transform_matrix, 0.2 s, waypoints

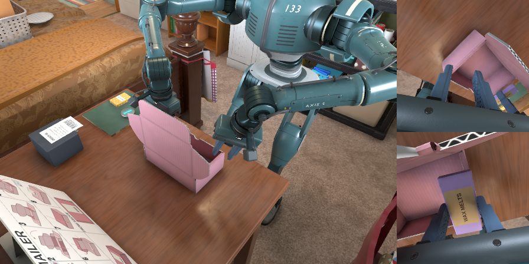R 531 -92 111, -2 -2 -100, -3 -100 2, 45. L 529 140 153, 6 -35 -94, 57 -76 32, 33. Base. Camera 969 447 724, -54 -49 -68, -67 74 0
right matrix: 0.999 -0.033 -0.024 0.531 -0.033 -0.999 -0.016 -0.092 -0.023 0.017 -1.000 0.111; gripper: 0.045
left matrix: 0.822 0.567 0.061 0.529 0.550 -0.760 -0.346 0.140 -0.149 0.318 -0.936 0.153; gripper: 0.033
base: 0.000 0.000 0.000

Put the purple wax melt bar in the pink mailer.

right matrix: 0.999 0.032 -0.018 0.534 0.032 -0.999 -0.015 -0.033 -0.019 0.014 -1.000 0.109; gripper: 0.042
left matrix: 0.657 0.754 0.011 0.532 0.654 -0.562 -0.506 0.158 -0.375 0.340 -0.862 0.169
